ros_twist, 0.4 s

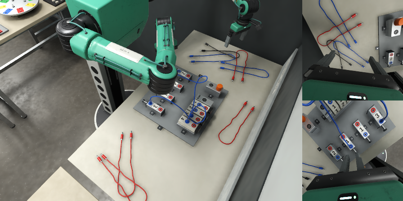R 319 98 174, 24 -12 -96, -49 -87 -1, 20. L 555 432 210, -1 -1 -100, -39 -92 1, 110. Base. Camera 725 -598 956, -34 46 -82, 81 59 -1

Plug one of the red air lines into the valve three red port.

right_twist: {linear: {x: 0.035, y: -0.214, z: 0.029}, angular: {x: 0.39, y: 0.79, z: 0.18}}
right_gripper: {position: 0.020}
left_twist: {linear: {x: 0.001, y: -0.001, z: 0.000}, angular: {x: 0.00, y: 0.00, z: 0.00}}
left_gripper: {position: 0.110}
cmd_vel: {linear: {x: 0.000, y: 0.000}, angular: {z: 0.000}}
